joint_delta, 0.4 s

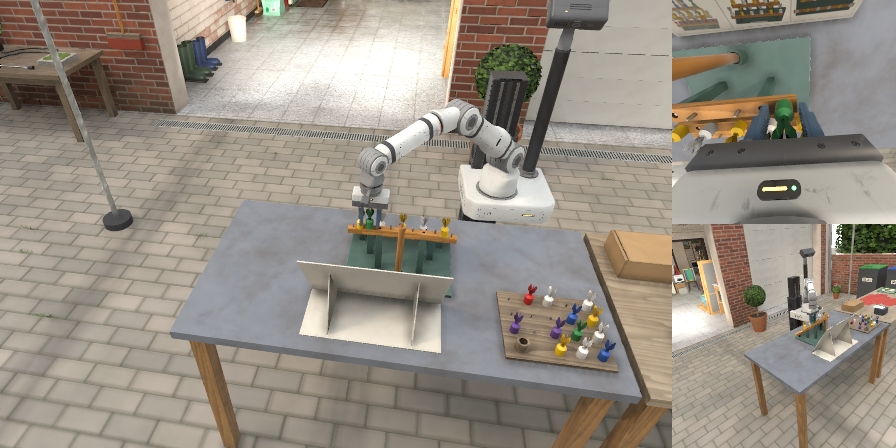R joints 47 46 55 0 79 -43, 530 -499 205, 0 0 -100, -6 -100 0, 42. Torso joints 422. Base. Camera 1704 -462 1126, -78 -10 -62, -12 99 -1

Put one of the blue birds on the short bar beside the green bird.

R499498400500602501500 B500500500
